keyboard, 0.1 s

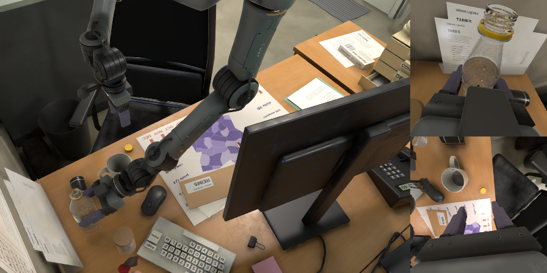R -212 818 706, 0 100 0, -59 0 81, 58. L -294 929 428, -81 41 -41, -46 0 89, 66. Base. Camera 1765, 5 79 61, 100 -7 0

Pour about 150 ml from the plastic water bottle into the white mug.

L> r16 w1 x10
